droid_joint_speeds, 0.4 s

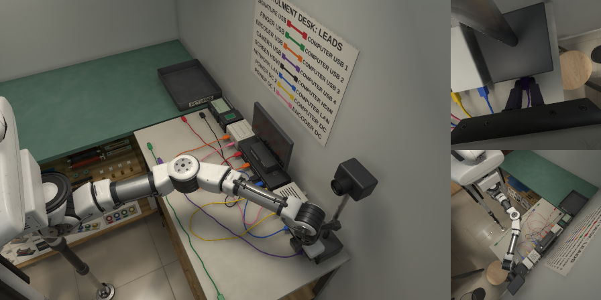R joints 3 96 92 54 -89 -87 -57, 852 -340 33, 15 0 -99, 0 -100 0, 16. Torso joints 539. Base. Camera 445 -601 976, 30 59 -75, 89 -45 1

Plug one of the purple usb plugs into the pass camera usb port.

[-0.01, 0.00, 0.00, 0.04, 0.02, -0.01, -0.05, 1.00, 0.000, 0.000, 0.000, 0.000]
